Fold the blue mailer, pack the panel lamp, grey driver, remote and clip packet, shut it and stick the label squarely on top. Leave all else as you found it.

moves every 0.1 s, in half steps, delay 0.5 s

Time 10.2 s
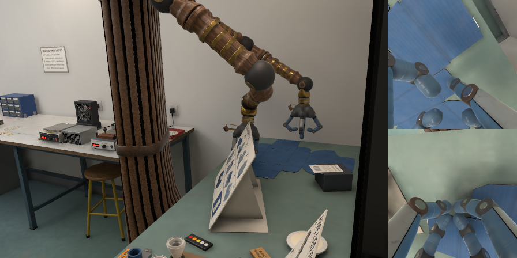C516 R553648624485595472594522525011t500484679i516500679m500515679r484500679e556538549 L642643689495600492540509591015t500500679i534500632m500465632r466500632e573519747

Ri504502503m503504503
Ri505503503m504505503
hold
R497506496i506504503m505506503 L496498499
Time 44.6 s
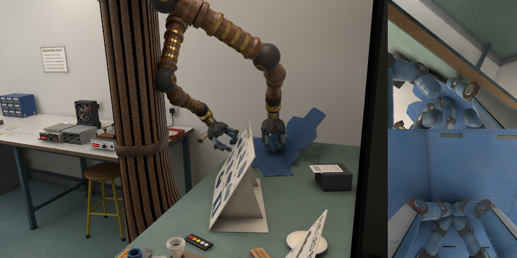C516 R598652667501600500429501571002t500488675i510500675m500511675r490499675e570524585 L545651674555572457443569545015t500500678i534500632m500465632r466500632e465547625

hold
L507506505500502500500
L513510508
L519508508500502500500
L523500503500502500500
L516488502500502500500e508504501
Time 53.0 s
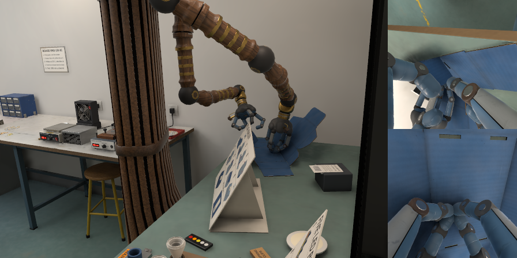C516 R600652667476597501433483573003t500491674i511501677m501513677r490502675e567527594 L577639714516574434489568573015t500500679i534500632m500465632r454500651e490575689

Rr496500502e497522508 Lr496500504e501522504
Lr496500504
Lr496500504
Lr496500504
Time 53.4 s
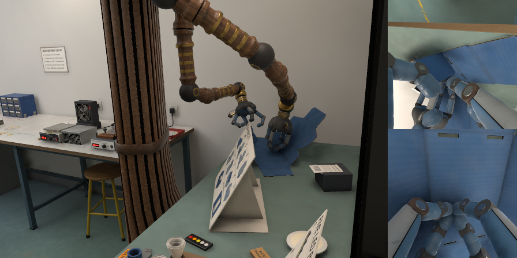C516 R599649668476597501433483572005t500488676i511500677m500513677r489500676e567523595 L577633714516574434489568573015t500500679i534500632m500465632r450500656e491570688

Rt500499500i501500500m500501500r499500500 Lr496500503
R496488499499500496500t500494500i507500500m500507500r493500500 L501494510502496498500r496500503
R496472499501500492500t500488500i512500500m500512500r488500500 L505488524502490498500r496500503
R494462497501500490500t500484500i517500500m500516500r484500500 L508486531503488496500r496500503
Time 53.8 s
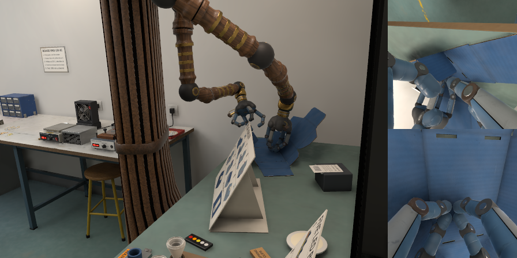C516 R599649667476597501433483572011t500484679i515500679m500515679r485500679e567523595 L577633714516574434489567573015t500500679i534500632m500465632r446500661e490571688

R493462495501500490500t500483499i519500500m500518500r482500500 L508488533503488496500r496500503
R487464494500502488500t500483500i519500501m500519501r481500501e519476463 L508490533503486496500r496500503
R483466492500502486500t500482500i519500500m500519500r481500500e519474459 L509490535503486496500r495500503
R474474487504506485500t500482500i519500500m500519500r481500500e514482452 L511492535501486496500r495500503
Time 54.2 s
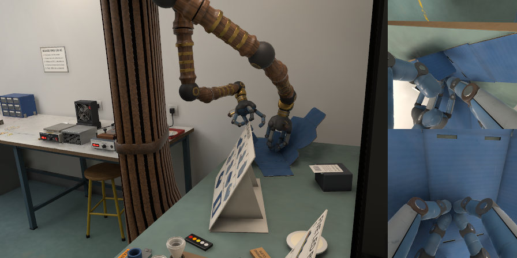C516 R599648667477597500433484573014t500483679i516500678m500517679r483500679e567522594 L577633715517574435489567573015t500500679i534500632m500465632r441500665e491570688

R468480486508510487500r486500500 L511492535501488496500r495500503
R466484484511510490500 L510494533501488496500r495500502
R466486484511510494500 L510496533502488498500r495500502
R464488485512512498500 L510502533502490498500r495500502
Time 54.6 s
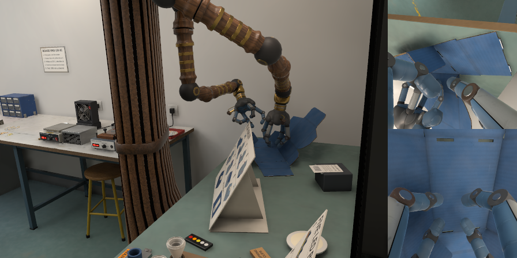C516 R598640667486599501432489573054t500462678i537500678m500536679r464500679e572517584 L580631722525575438484566573015t500500679i534500632m500465632r436500669e491571689

R464490487514512500500 L512510533502492498500r495500502
R464490487512512500500 L510520527500494500500r495500502
R464490487512512502500 L507530519500496500500r495500502
R464490487513510504500 L506534515r495500502
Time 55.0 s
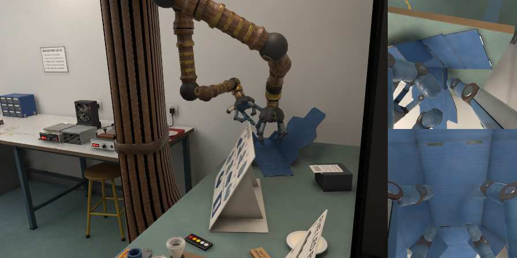C516 R593636665495600506435493576088t500445679i554500678m500553679r446500679e574515571 L582629729532574441479566572015t500500679i534500632m500465632r430500673e492571692

R464490487511510505500e484508458 L503536510r495500502
R464492487509510507500 L503536508502498500500r495500501
R466492486509508509500 L503536506r494500501
R466490486511508509500 L501536504r494500501
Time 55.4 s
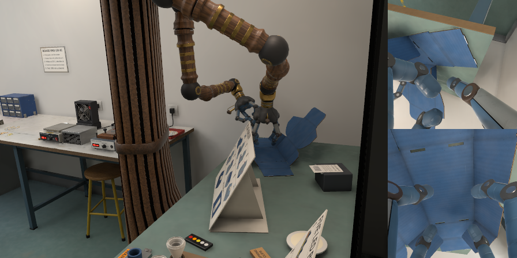C516 R585633662499599516443486581091t500444678i556500678m500555679r444500679e570517559 L586632737537574444475566571015t500500679i534500632m500465632r423500675e493571697

R464490485509508509500 L500538502500498500500r494500501
R464492485507508509500 L500526500r494500501
R468492484508508511500 L498508500r494500500
R476504489505506509500 L498498498502500500500r494500500
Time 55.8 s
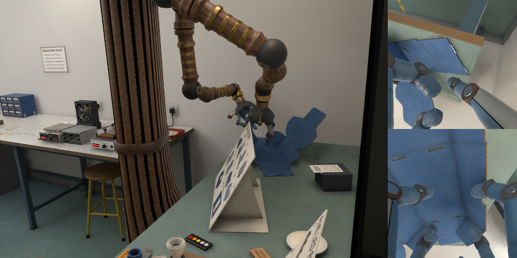C516 R578631660497597524450477584091t500444678i556500678m500555679r444500679e566520549 L587640740538574444474566570015t500500679i534500632m500465632r416500678e494571701

R487524496503502504500 L498498498r494500500
R496536499 Lr495500500
R502538498
R508536499
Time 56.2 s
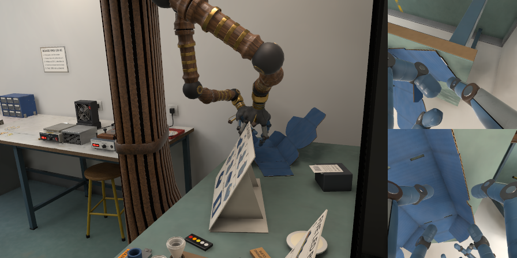C516 R570629657493595531458468585091t500444678i556500678m500555679r444500679e561522540 L588648741538574444474567570015t500500679i534500632m500465632r409500679e495570704

R514532498
R522528497
R524528497e504502518
R520528497e504504518
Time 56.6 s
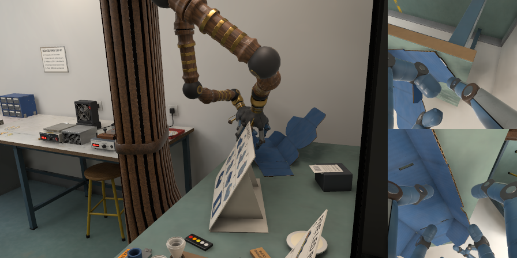C516 R567633656490593534461465585091t500444678i556500678m500555679r444500679e558526539 L588648741538574445474566570015t500500679i534500632m500465632r401500679e495570703

R514526498e500508514
R508522499e498508512
R504518497
R500514498
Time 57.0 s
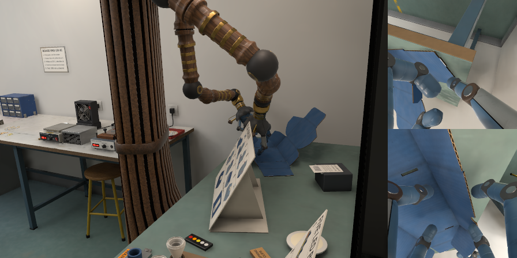C516 R571641656489593534461465585091t500444678i556500678m500555679r444500679e557528542 L588648741538574445474566570015t500500679i534500632m500465632r401500679e495570703

Rt500496502
Rt500494503
Rt500492503
hold
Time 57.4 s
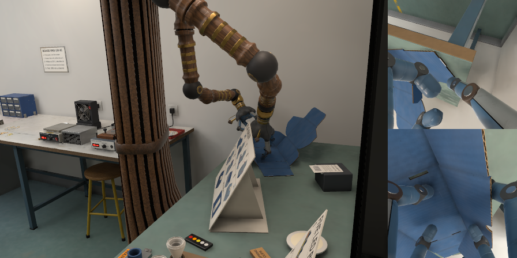C516 R574646656489593534461465585091t500445678i556500678m500555679r444500679e558529545 L588648741538574445474566570015t500500679i534500632m500465632r401500679e495570703

Rt500490504
Rt500489504
Rt500488504
Rt500487503
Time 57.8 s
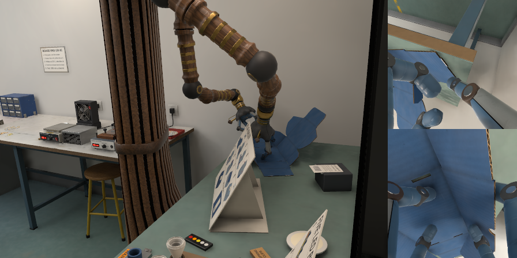C516 R575648656490594532461466586086t500450677i556500678m500555679r444500679e558529546 L588648741538574445474566570015t500500679i534500632m500465632r401500679e495570703

Rt500487503 L498496498
R498510500t500486503
Rt500486503 L500498498
Rt500485503
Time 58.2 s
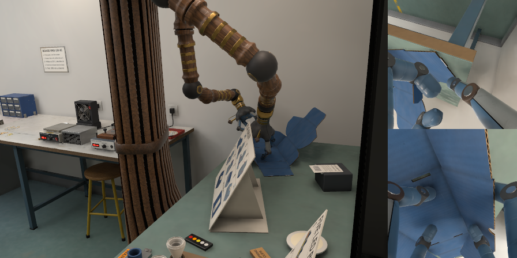C516 R575647656490594532461467586087t500449678i556500678m500555679r444500679e558529546 L588648741538574445474566570015t500500679i534500632m500465632r401500679e495570703

Rt500484503
L498500498504500501500
Rt500483504 L499504494515498506500
L501510490522496511500
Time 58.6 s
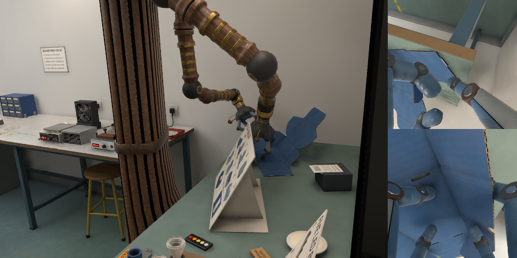C516 R575647656490594532461467586088t500448678i556500678m500555679r444500679e558529546 L588648741538574445474566570015t500500679i534500632m500465632r401500679e495570703

L500516488522496511500
Rt500483503 L500516488517498508500
Rt500482503 L500514484509500505500
L500510482
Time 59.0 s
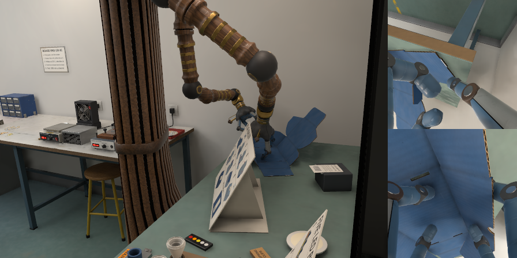C516 R575647656490594532461467586089t500447678i556500678m500555679r444500679e558529546 L588648741538575446473565571015t500500679i534500632m500465632r401500679e495570703

L499504480
Rt500482503 L497500478
hold
hold
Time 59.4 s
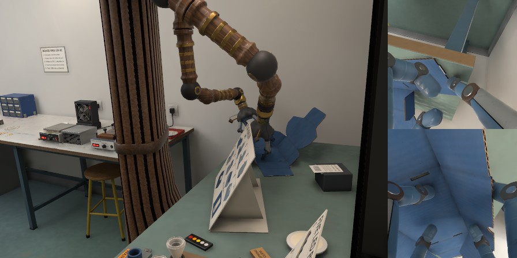C516 R575647656490594532461467586089t500447678i556500678m500555679r444500679e558529546 L588652739533585458467551579015t500500679i534500632m500465632r401500679e493571696

hold
L498496486
L498488486
L498482486
